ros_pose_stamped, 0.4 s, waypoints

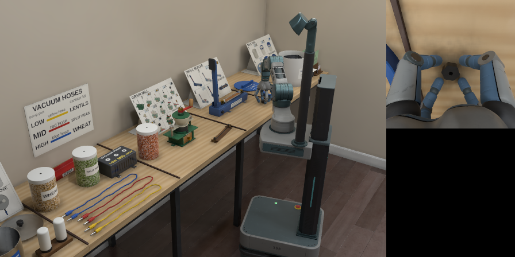R 287 -630 24, 0 0 -100, 89 46 0, 53, tips 0 -36 158, 36 0 158, 0 36 157, -36 0 157. Base. Camera -208 2337 1280, 30 -84 -45, -94 -33 -1
pose: {position: {x: 0.2872, y: -0.6304, z: 0.0243}, orientation: {x: -0.522, y: -0.853, z: -0.002, w: 0.002}}
gripper: {position: 0.0534}
thumb: {thumb_x: 0.0000, thumb_y: -0.0361, thumb_z: 0.1579}
index: {index_x: 0.0362, index_y: 0.0000, index_z: 0.1576}
middle: {middle_x: 0.0000, middle_y: 0.0362, middle_z: 0.1572}
ring: {ring_x: -0.0359, ring_y: 0.0000, ring_z: 0.1573}
base: {forward: 0.0000, left: 0.0000, turn_left: 0.000}

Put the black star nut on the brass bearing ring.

pose: {position: {x: 0.2873, y: -0.6305, z: 0.0222}, orientation: {x: -0.522, y: -0.853, z: -0.001, w: 0.001}}
gripper: {position: 0.0443}
thumb: {thumb_x: 0.0000, thumb_y: -0.0301, thumb_z: 0.1579}
index: {index_x: 0.0312, index_y: 0.0000, index_z: 0.1576}
middle: {middle_x: 0.0000, middle_y: 0.0322, middle_z: 0.1572}
ring: {ring_x: -0.0319, ring_y: 0.0000, ring_z: 0.1573}
